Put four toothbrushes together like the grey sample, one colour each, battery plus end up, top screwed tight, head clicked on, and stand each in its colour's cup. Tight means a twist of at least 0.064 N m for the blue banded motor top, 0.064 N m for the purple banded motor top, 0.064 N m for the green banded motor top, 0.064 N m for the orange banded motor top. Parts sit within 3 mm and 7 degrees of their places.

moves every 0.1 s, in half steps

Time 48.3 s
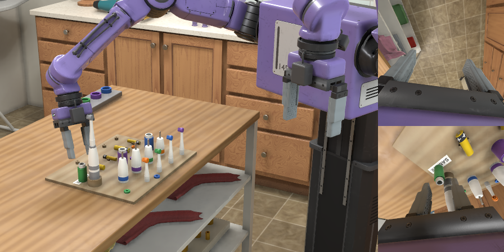C522 R433670611520593469584500554040e480579675 L558608512500600501562500422094e603530579

hold
hold
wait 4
R499498502
hold
hold
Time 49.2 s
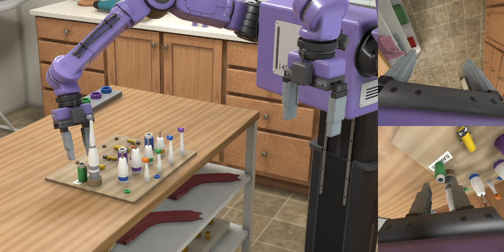C522 R433670610520593469585500553040e480579674 L558608512500600501562500422094e603530579

hold
R500514500
R500528500
R502542501
R499548502
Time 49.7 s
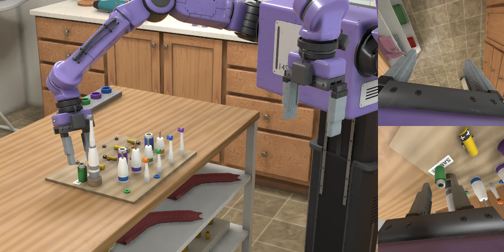C522 R433673610520593469585500553040e479582673 L558608512500600501562500422094e603530579

R499544502
R500534500
R500518500
hold
hold
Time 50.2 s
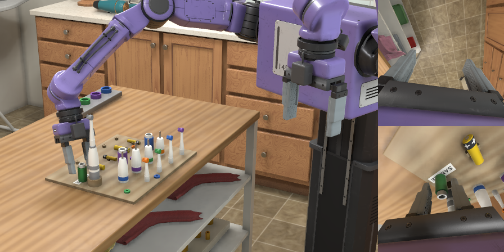C522 R433680610520593469585500553040e479586672 L558608512500600501562500422094e603530579

R502500501500500500477
hold
R500500500
hold
hold
R500500500500500500493
R500500500500500500504
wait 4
R500486500
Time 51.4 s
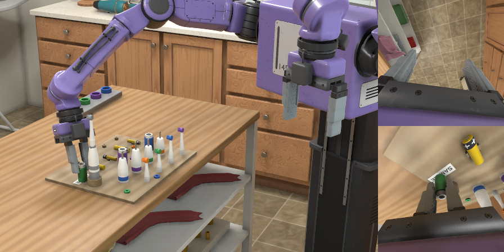C522 R433680610520593469585500553023e479586672 L558608512500600501562500422094e603530579

R500472504500502500500
R497464523502510501500
R494468551503516499500
R487476584504524500500
R484484611506530501500
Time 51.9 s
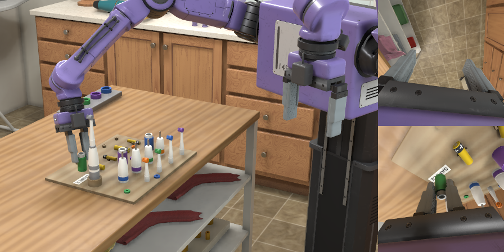C522 R432675615518593468588500548023e479579678 L558608512500600501562500422094e603530579

R481490630506534501500
R481492639506536501500
R480494641507536499500
R480494641506538501500
R480496641504538500500
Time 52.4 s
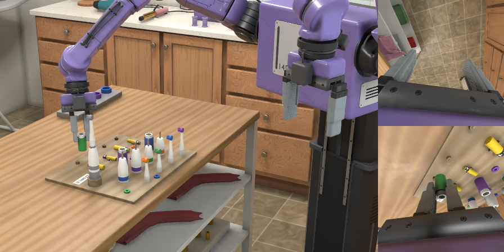C522 R428672642509595469597499524023e482570696 L558608512500600501562500422094e603530579

R480496641504538500500
R480496641504536500500
R479494643504536502500
R479494643502538501500
R479494643502538501500
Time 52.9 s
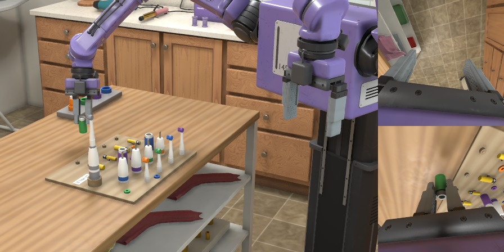C522 R423671676498595470600500494023e487566712 L558608512500600501562500422094e603530579

R480496641502538501500
R480494641501538503500
R477494642499538502500
R477494642498538504500
R479494643499536502500
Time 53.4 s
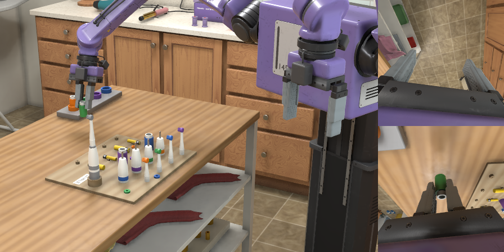C522 R419670706489595471594501466023e492568725 L558608512500600501562500422094e603530579

R480496641496536503500e511516531
R480494641496536503500e502518517
R481494639496536503500e500524518
R480494632496536503500e498530517
R481494621496532503500e497536519
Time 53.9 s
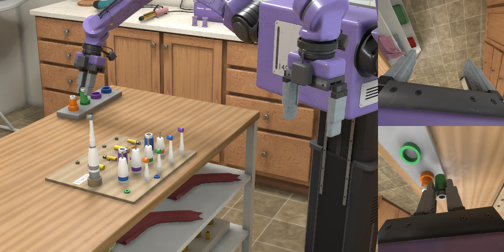C522 R415669733481594472583501445023e494572730 L558608512500600501562500422094e603530579

R485496596496526503500e496534516
R490496570496518503500
R496498538
R498498517
R498498504500502500500
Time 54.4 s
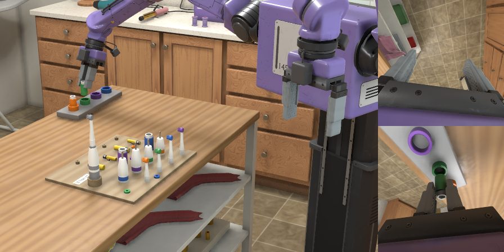C522 R412668750475593473574500433023e493578733 L558608512500600501562500422094e603530579

hold
hold
R500512500
R502526501
R502536501
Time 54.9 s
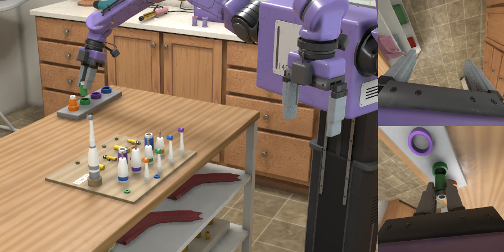C522 R412670750475593473573500432023e493579733 L558608512500600501562500422094e603530579

R500538500
R500532500
R500526500
R500516500
hold
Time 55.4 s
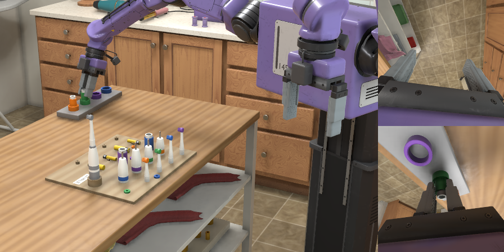C522 R412676750475593473573500432023e492584734 L558608512500600501562500422094e603530579

hold
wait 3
R498502499
hold
hold
hold
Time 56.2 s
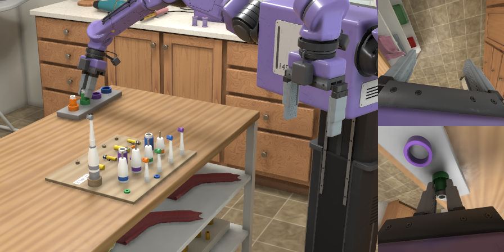C522 R412677750475593473573500432023e492584734 L559608512500600501562500422094e603530579

R498502499500500500514
R499502497500500500513 L500500500
hold
hold
R500496500 L500500500
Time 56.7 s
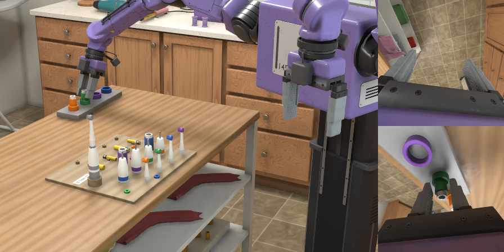C522 R412677749475593473573500432036e492584734 L558608512500600501562500422094e603530579

R502480501
R502464501
R502454496502496501500
R504454488504490502507
R513466466509476505500
